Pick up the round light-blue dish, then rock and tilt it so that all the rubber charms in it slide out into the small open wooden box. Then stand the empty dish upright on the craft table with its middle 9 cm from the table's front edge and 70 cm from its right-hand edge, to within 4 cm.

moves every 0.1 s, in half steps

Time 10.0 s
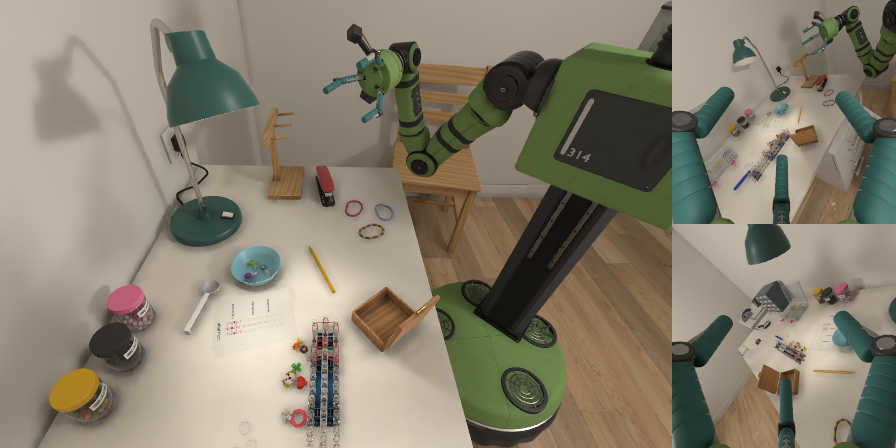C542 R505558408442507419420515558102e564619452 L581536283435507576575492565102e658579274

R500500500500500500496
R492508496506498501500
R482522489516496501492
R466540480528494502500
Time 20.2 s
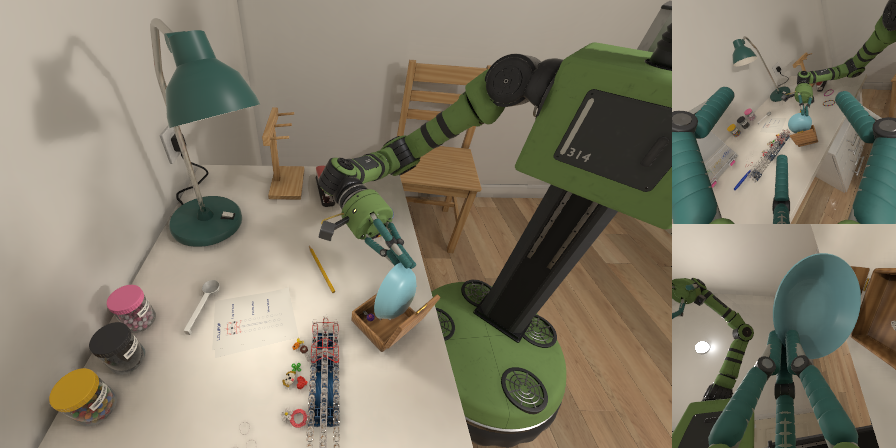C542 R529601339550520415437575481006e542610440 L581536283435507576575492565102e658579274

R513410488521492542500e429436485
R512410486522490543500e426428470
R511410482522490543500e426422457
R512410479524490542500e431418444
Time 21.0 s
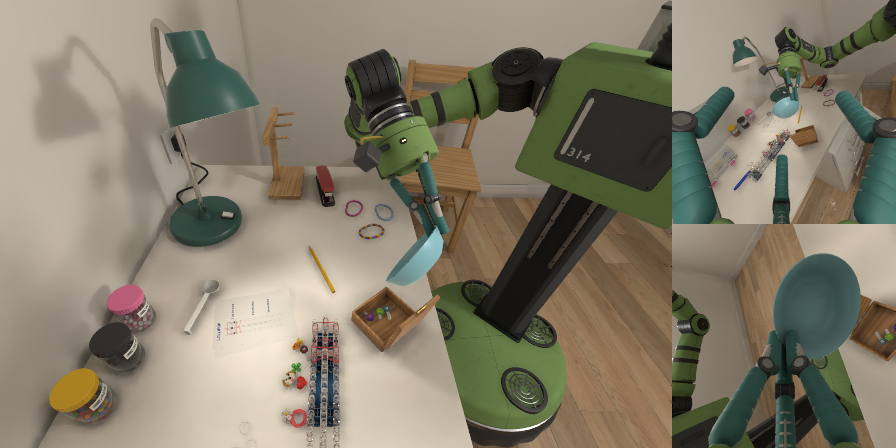C542 R533574331538561431410542487006e520584422 L581536283435507576575492565102e658579274

R521482420521490542500
R520516416522492543500
R520546419520492545500
R517568428520492545500
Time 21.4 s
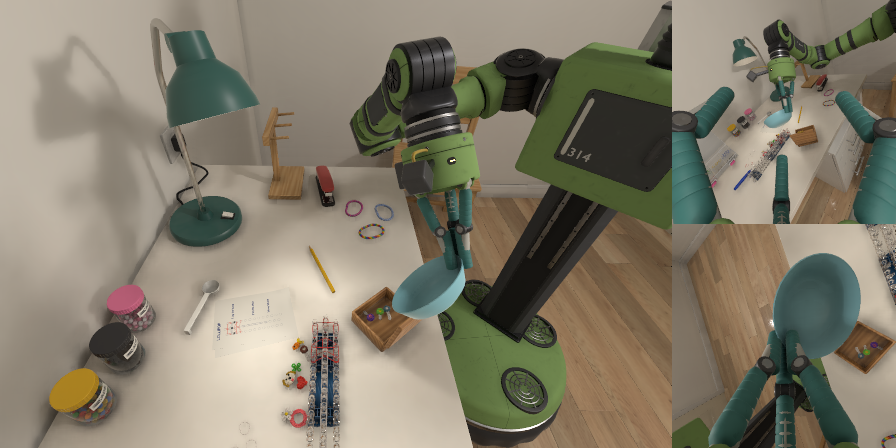C542 R537575315523579443403518486006e519575404 L581536283435507576575492565102e658579274

R517582438522490543500
R514592448522490543500
R511598455522490543500
R509602461521490542500
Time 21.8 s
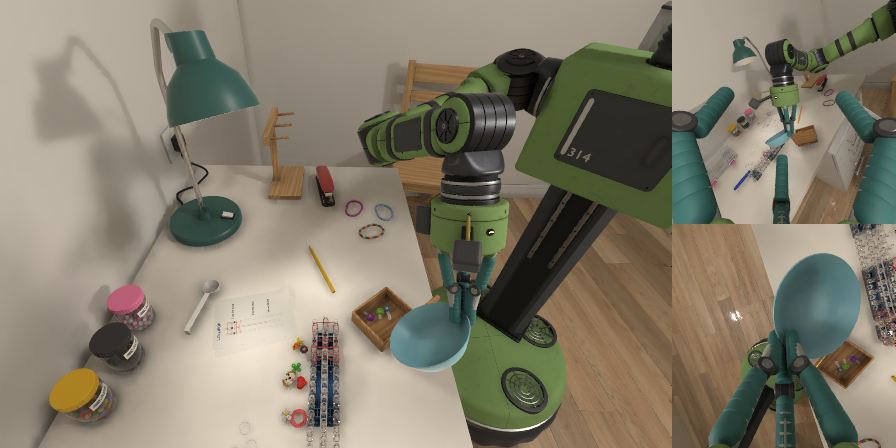C542 R539591306504590456402495481006e522573392 L581536283435507576575492565102e658579274

R508604467521490542500
R507606472521490542500
R507608480522490543500
R504608485522490543500
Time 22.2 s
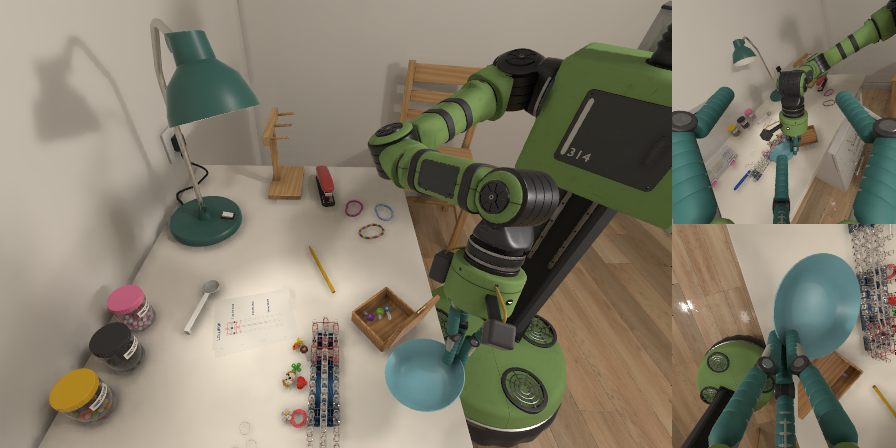C542 R540609302483593467407474473006e527575384 L581536283435507576575492565102e658579274

R503608490522490543500
R501606494521490542500
R500594497516492533500e533534474
R500578500511494525500
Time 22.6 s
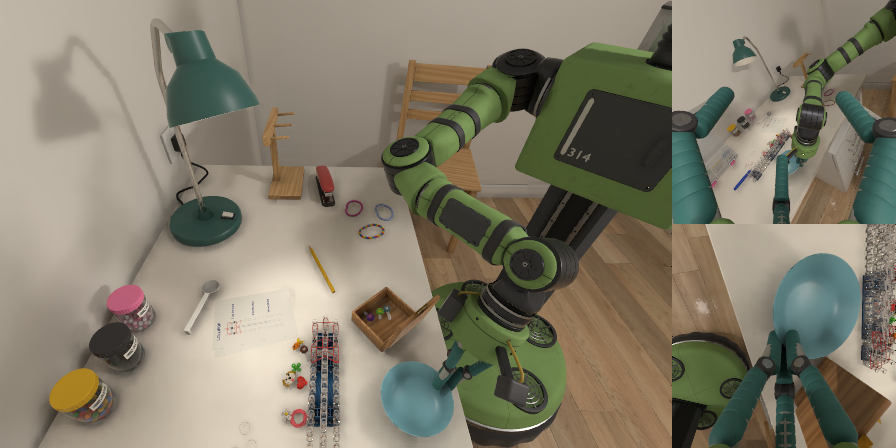C542 R540626300464590477417458465006e533580378 L581536283435507576575492565102e658579274

R498554501
R501534502
R500516500501500502500
hold
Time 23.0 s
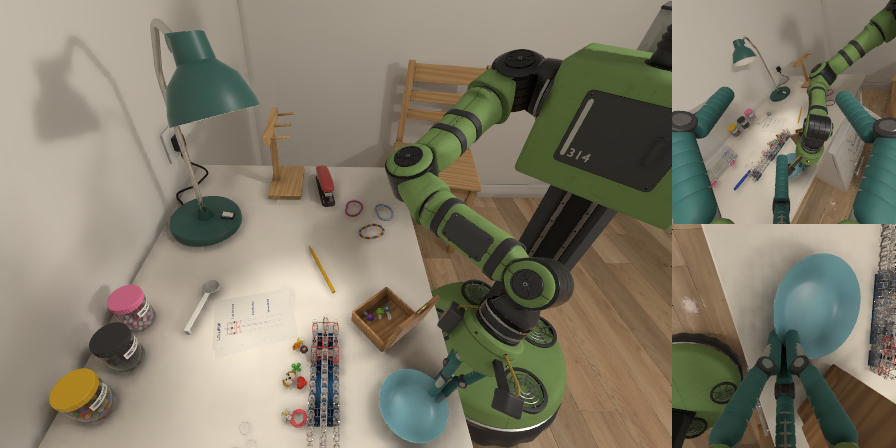C542 R540632301461589478419455463006e535583377 L581536283435507576575492565102e658579274

R500502500
hold
hold
R498500501500500500523
hold
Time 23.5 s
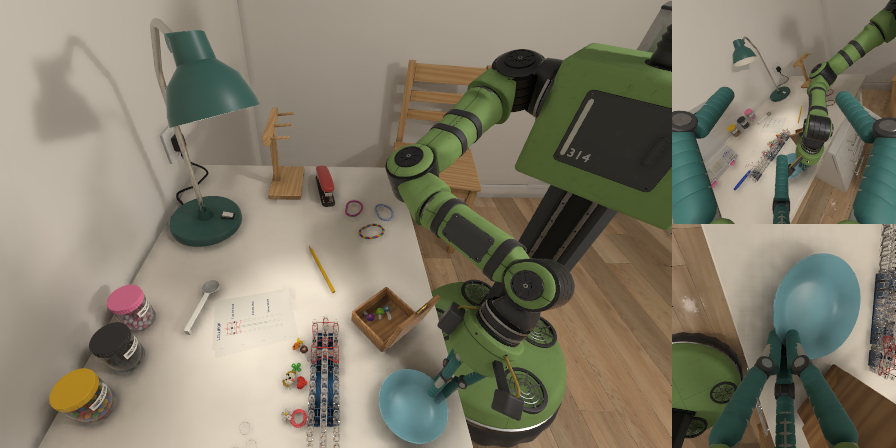C542 R540632301460589478419455463012e535583377 L581536283435507576575492565102e658579274

R500500500
hold
R503494500
R508484504
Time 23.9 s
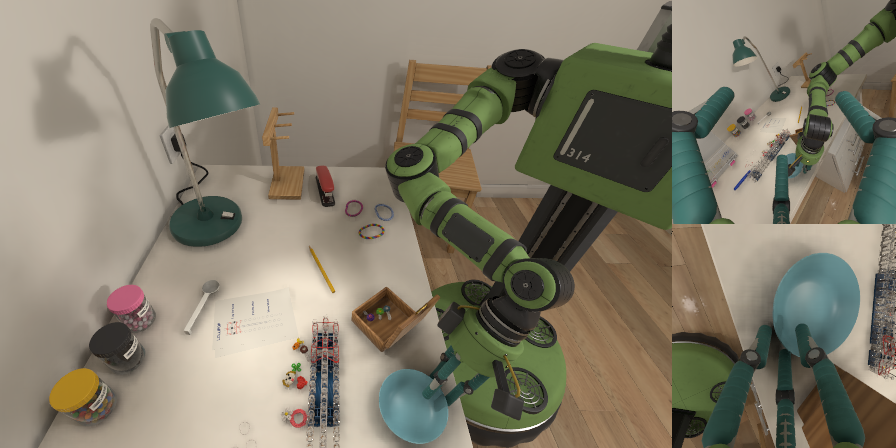C542 R540632301460589478419455463029e535583377 L581536283435507576575492565102e658579274

R513464508
R520444510
R522424513e487452489
R525410514e483436490
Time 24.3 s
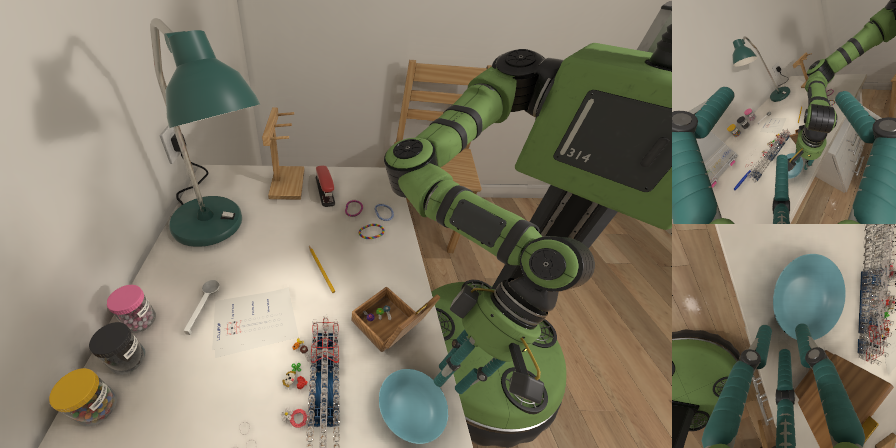C542 R543624302460589478419455463029e534579377 L581536283435507576575492565102e658579274

R521408512e483422487
R514422509e489432488
R508446504
R504472502
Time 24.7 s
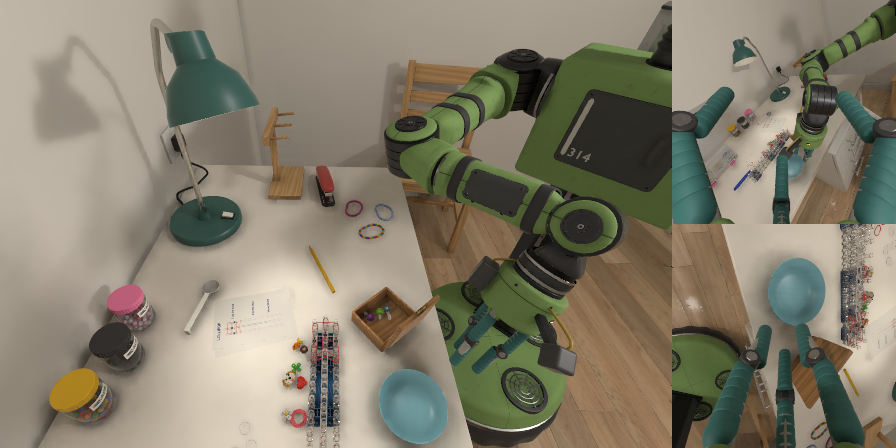C542 R546610304460589478419455463029e531568375 L581536283435507576575492565102e658579274

hold
R500496500
hold
hold
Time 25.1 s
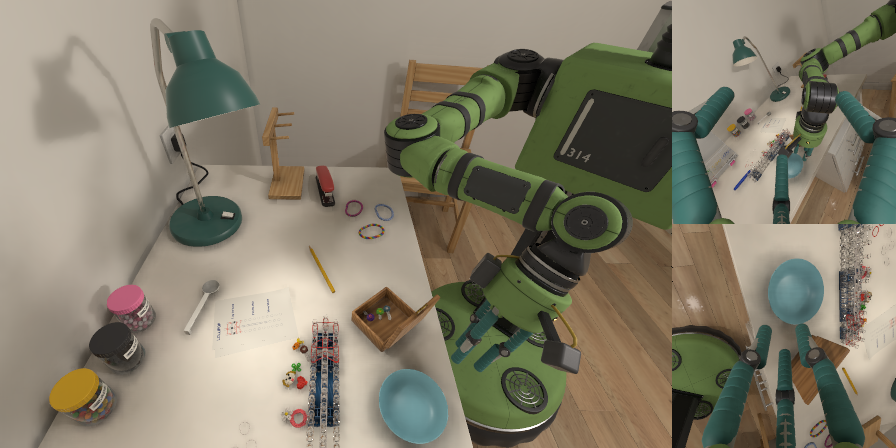C542 R546609304460589478419455463029e531567375 L581536283435507576575492565102e658579274

hold
hold
hold
hold
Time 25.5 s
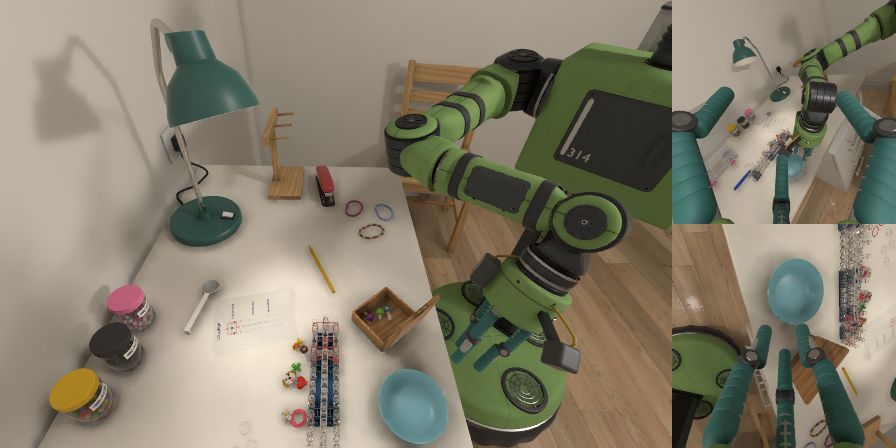C542 R546609304460589478419455463029e531567375 L581536283435507576575492565102e658579274

hold
hold
hold
hold
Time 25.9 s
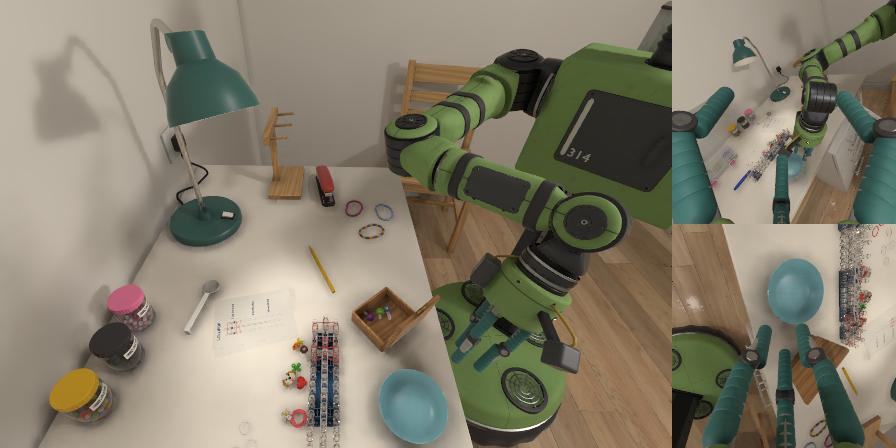C542 R546609304460589478419455463029e531567375 L581536283435507576575492565102e658579274

done
